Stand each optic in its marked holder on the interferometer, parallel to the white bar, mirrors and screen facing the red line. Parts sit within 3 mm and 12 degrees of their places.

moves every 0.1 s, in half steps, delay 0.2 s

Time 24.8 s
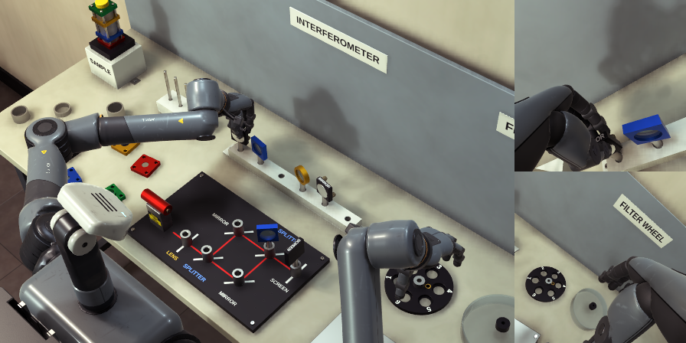C546 R546808482500600500570500572096t517487622i529606623m506607625r482607621e510816396 L459863633500600501448501415007t516465623i524442625m506441624r487460563e358818586

L498450499500502500500
L497442486500518500500r500499497
L499444470500536500500
L499450448500554500500
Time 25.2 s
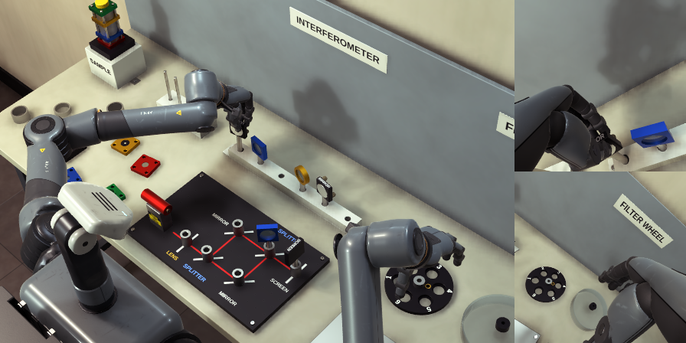C546 R546808482500600500570500572096t517487622i529606623m506607625r482607621e510816396 L458856633500600500446500416007t516465623i524442625m506441624r487460559e358816586

L498460428500566500500r500499499e458470486
L495468415500572500500
L497474408500574500500
L496482406500574500500
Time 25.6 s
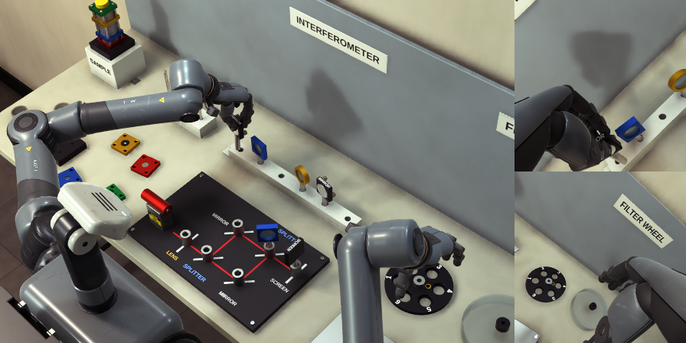C546 R546808482500600500570500572096t517487622i529606623m506607625r482607621e510816396 L458847621500600500416501445007t516465623i524442625m506441624r487458557e351811584

L496488403500574500500
L497492401500574500500
L495496400498574499500
L496498398497572501500
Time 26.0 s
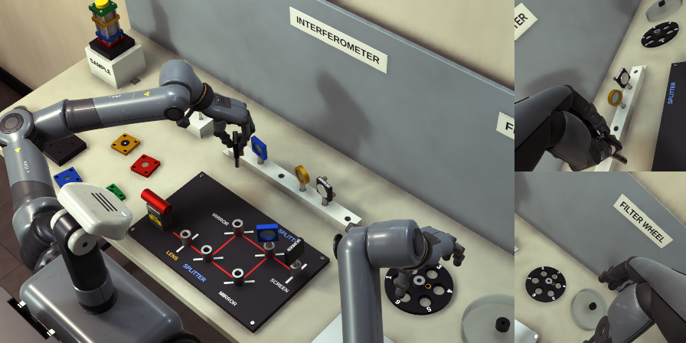C546 R546808482500600500570500572096t517487622i529606623m506607625r482607621e510816396 L457843600501600501400501497007t516465623i524442625m506441624r487458557e346808582

L496500398499572502500e519506508
L497502397499574502500
L497504397497572501500
L497508397497572501500
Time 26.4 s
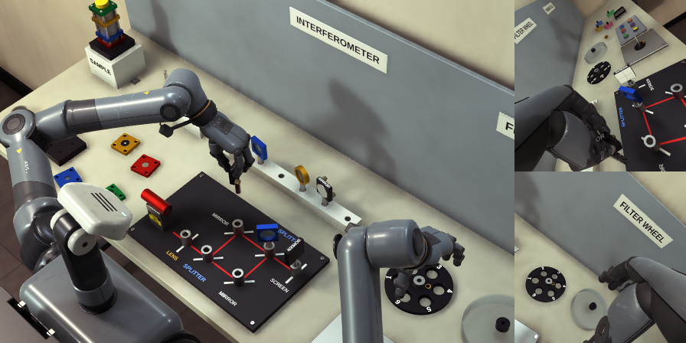C546 R546808482500600500570500572096t517487622i529606623m506607625r482607621e510816396 L455843579501600501413501549007t516465623i524442625m506441624r487458557e347809583

L495510397499572502500
L496512398499572502500
L498516400499570502500e571524512
L498520407497566501500e569524508
